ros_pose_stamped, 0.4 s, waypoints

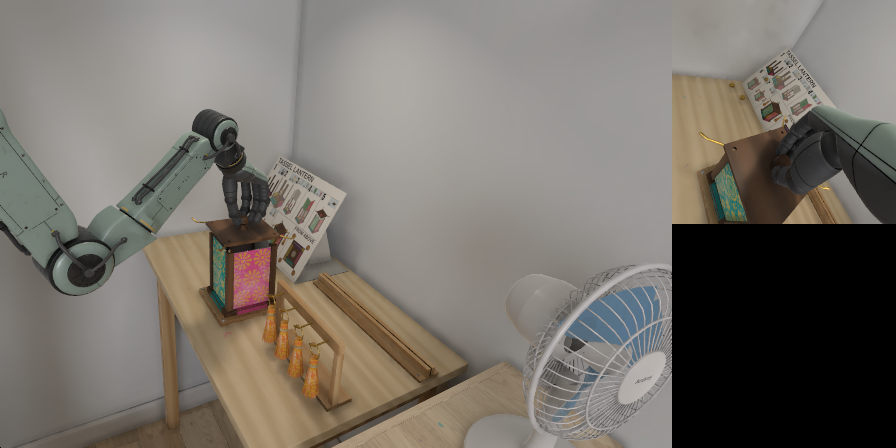R 313 502 242, 2 -1 -100, 21 98 0, 17, tips 20 39 148, 27 75 150, 5 75 150, -16 71 145. Base. Camera 672 -430 660, -12 91 -39, 98 18 10
pose: {position: {x: 0.3127, y: 0.5022, z: 0.2422}, orientation: {x: 0.103, y: 0.995, z: -0.002, w: 0.009}}
gripper: {position: 0.0172}
thumb: {thumb_x: 0.0195, thumb_y: 0.0391, thumb_z: 0.1482}
index: {index_x: 0.0273, index_y: 0.0754, index_z: 0.1497}
middle: {middle_x: 0.0052, middle_y: 0.0753, middle_z: 0.1496}
ring: {ring_x: -0.0160, ring_y: 0.0707, ring_z: 0.1453}
base: {forward: 0.0000, left: 0.0000, turn_left: 0.000}

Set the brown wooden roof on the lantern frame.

pose: {position: {x: 0.3124, y: 0.5028, z: 0.2326}, orientation: {x: 0.104, y: 0.995, z: -0.002, w: 0.009}}
gripper: {position: 0.0023}
thumb: {thumb_x: 0.0205, thumb_y: 0.0502, thumb_z: 0.1450}
index: {index_x: 0.0268, index_y: 0.0680, index_z: 0.1475}
middle: {middle_x: 0.0053, middle_y: 0.0712, middle_z: 0.1481}
